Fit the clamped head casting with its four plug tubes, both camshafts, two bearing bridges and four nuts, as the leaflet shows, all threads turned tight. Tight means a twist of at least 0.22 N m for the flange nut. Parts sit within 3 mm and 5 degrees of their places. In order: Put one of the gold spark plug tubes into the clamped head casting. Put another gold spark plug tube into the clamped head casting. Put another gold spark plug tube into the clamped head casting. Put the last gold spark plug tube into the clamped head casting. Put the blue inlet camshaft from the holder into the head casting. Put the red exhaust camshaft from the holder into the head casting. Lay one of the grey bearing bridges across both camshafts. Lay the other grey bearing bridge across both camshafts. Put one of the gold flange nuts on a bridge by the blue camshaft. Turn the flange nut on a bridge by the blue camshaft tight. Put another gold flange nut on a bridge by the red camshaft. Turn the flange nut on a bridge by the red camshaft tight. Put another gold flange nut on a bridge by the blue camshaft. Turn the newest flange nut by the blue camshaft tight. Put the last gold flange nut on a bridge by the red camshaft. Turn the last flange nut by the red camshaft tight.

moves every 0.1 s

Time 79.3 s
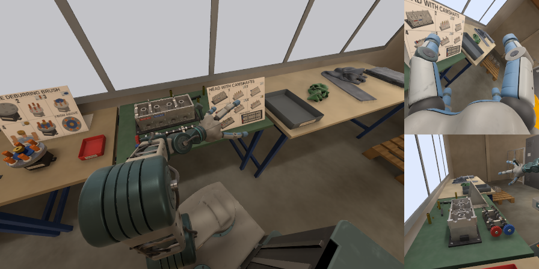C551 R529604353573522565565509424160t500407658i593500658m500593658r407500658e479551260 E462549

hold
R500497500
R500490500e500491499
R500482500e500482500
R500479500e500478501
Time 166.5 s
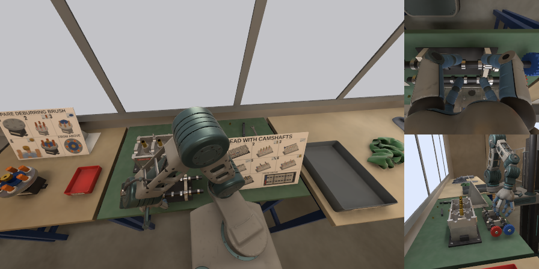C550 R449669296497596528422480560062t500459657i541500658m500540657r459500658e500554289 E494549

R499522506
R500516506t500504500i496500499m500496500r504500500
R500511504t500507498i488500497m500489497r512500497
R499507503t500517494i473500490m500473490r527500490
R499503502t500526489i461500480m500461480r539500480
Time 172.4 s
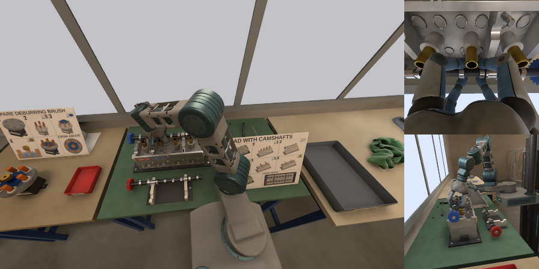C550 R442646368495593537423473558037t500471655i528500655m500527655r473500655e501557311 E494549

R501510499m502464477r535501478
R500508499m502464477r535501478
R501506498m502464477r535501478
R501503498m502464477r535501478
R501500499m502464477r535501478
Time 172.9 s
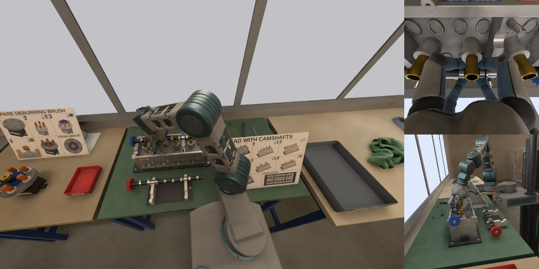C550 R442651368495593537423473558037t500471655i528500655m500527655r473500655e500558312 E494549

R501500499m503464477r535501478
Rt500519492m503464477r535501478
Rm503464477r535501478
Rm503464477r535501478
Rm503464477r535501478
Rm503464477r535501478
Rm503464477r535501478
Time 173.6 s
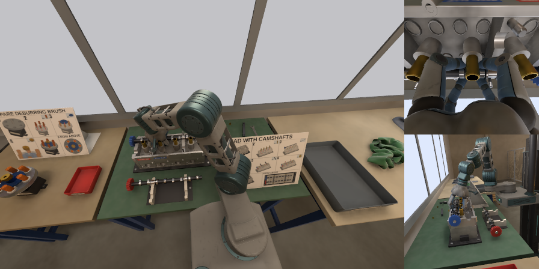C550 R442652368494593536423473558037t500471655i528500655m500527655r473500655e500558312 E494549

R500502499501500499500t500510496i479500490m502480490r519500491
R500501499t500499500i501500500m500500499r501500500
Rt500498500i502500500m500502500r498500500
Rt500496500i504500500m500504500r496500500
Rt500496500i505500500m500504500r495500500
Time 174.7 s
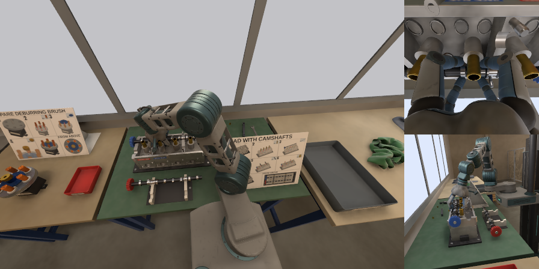C550 R442652368495593537423473558049t500465655i532500655m500533655r466500655e500558313 E494549

R498499499i505500501r500500501
R498499499i505500501r501500500
R498499499i505500501
R498494497t500501500
R499487494
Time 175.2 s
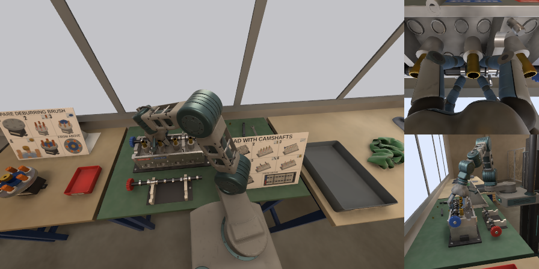C550 R442650367495593537423473557049t500465655i535500656m500533655r467500655e500558312 E494549

R500481492
R501480492m500502501r498500501
R501483493t500498501i501500501m500504501r496500501
R500487495t500496501m500505501r495500501
R500492497t500496501i501500501m500505501r496500501
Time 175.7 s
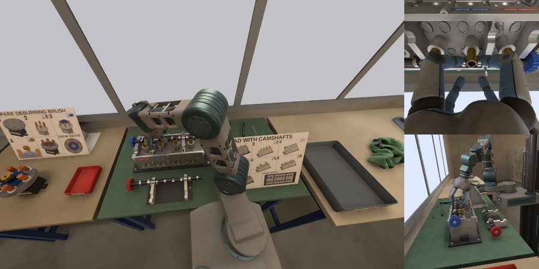C550 R442641364495593537423473557054t500463656i538500657m500536656r463500656e504555309 E494549

Rt500497501r497500501
Rm500502501
Rt500499501
Ri501500500
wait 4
R500501500
hold
hold
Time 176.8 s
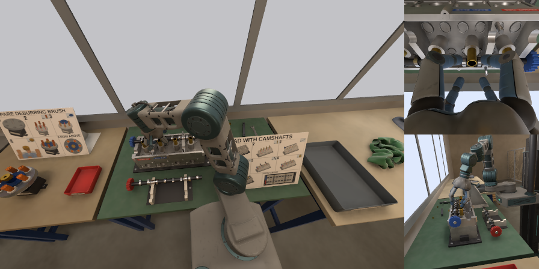C550 R442641364495593537423473557059t500461658i540500657m500539657r461500657e504555309 E494549

hold
R501492496498500502500t500499500i501500500m500501500r498500500
R502485488497499503500
R504486474495499504500
R504492461494499505500
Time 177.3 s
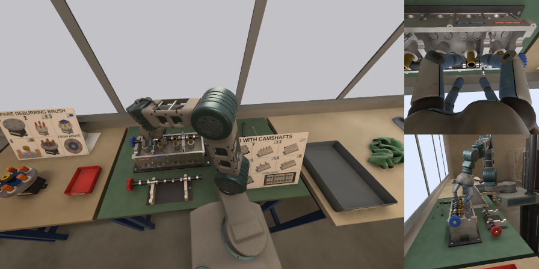C550 R443636355490594532424472558061t500460658i540500657m500540657r460500657e509553307 E494549

R504499455495499503500
R505505454
R504510455497500500500
R504513456497500499500
R505517458498500497500
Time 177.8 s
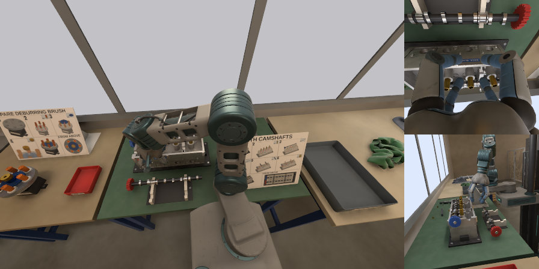C550 R445640333488595528424473559061t500460658i541500657m500540657r459500657e517551300 E494549

R504521460499500496500
R502523468500501495500
R502523477501501495500
R501522485e485505498
R501518492500500498500
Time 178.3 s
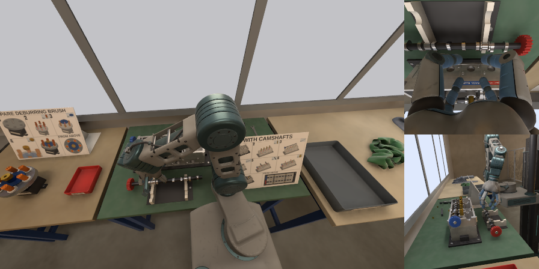C550 R447653317496596529423479560061t500460658i541500657m500540657r459500657e510552297 E494549

R502513498
R500508500
R500504501
R501501501
hold
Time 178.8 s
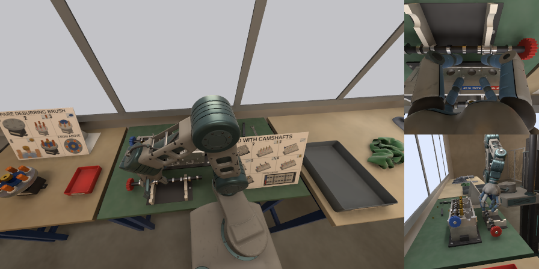C550 R447656317496596528422479560061t500460658i541500657m500540657r459500657e508553297 E494549

hold
R501507496
R501515492
R501521489
R501524489
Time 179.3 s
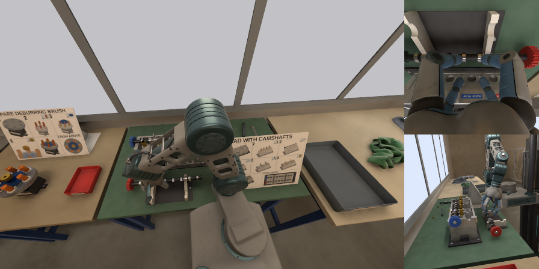C550 R448663314497596529422480560061t500460658i541500657m500540657r459500657e504553296 E494549

R501526496
R500526504
R500522507
R500517505t500504500i496500500m500496500r504500500
R499511503500500500500t500507498i492500498m500489497r510500498
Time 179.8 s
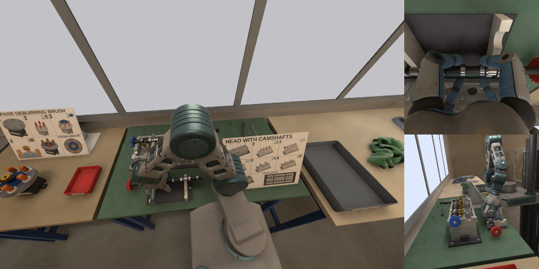C550 R448674315497596528422480560058t500462658i535500656m500539657r461500657e496557296 E494549

R498507502t500518494i478500492m500474490r526500491
R498504502t500526488i466500483m500462480r538500481
Rt500496502i507500503m500506502r495500502
Rt500491504i510500505m500509504r491500504
R500501501t500497502i502500502m500501501r499500501
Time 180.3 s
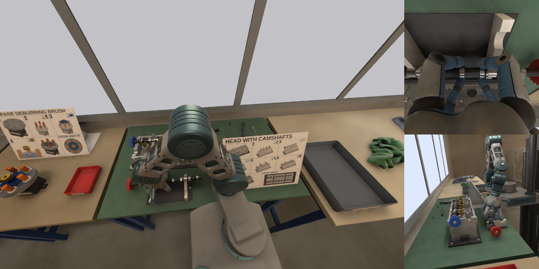C550 R447675316496596528422480559050t500465657i531500655m500534657r466500657e495558296 E494549

Rt500513495i483500493m500479492r520500492
Rt500526488i467500482m500462480r538500480
Rt500525487i463500478m500461477r539500477
Rt500522489
Rm500464478r536500478
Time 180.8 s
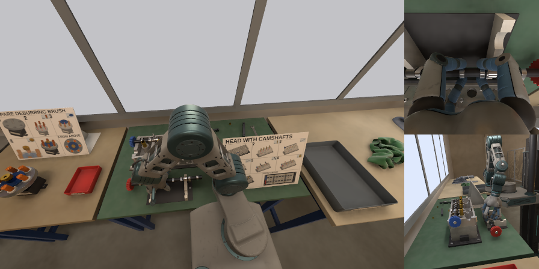C550 R447676316496596528422480559037t500472654i528500654m500528655r472500655e495558296 E494549

Ri466500480
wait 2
R499496501
R499491501
R499483501
R500475501t500520490i465500479
R500465501499501500500
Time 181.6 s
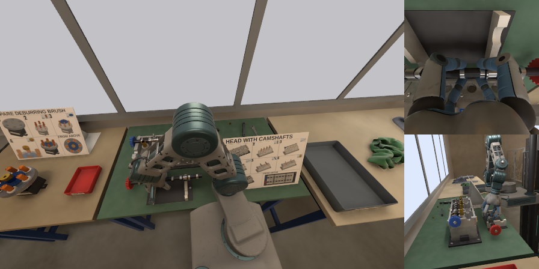C550 R448671316497596528422480560037t500472654i528500655m500528655r472500655e498556296 E494549

R499460505497500500500
R498458515493500500500
R498458524490500499500
R497458530489500499500
R496459531489500500500
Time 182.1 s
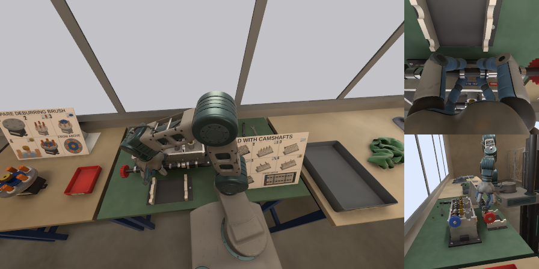C550 R447651325499599515422490562037t500472654i528500655m500528655r472500655e509553302 E494549

R495461533488500500500
R495462535488500499500i464501478
R495465537487500499500
R495470537487500500500
R497482533488500500500
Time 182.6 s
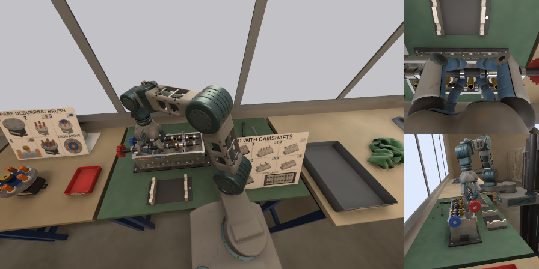C550 R444634341501600493422505562037t500472654i528500655m500528655r472500655e505556315 E494549

R499493526490500499500
R500504516493500499500
R501511507495500500500
R502511502t500520491i464501478m501464477r536501477
R501507500e507504506
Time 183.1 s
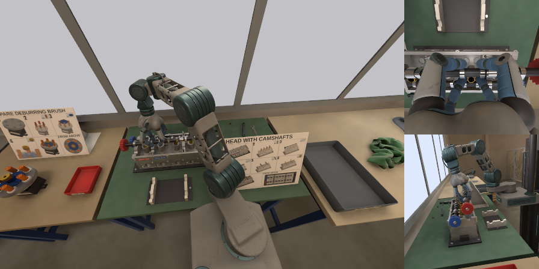C550 R443636350503598479422516561037t500472654i528500655m500528655r472500655e496562325 E494549

R501504498e506503504
Re503500500
hold
hold
hold
hold
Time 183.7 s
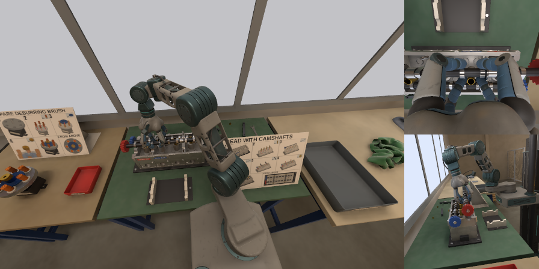C550 R443638350503598479422516561037t500472655i528500655m500528655r472500655e497563326 E494549

hold
R501497499i464501477m501464477r536501477
R502497498t500519491i464501477m501464477r536501477
Ri464501477m501464477r536501477
Ri464501477m501464477r536501477
Ri464501477m501464477r536501477
Ri464501477m501464477r536501477
R501498499499500501500i464501477m501464477r536501477
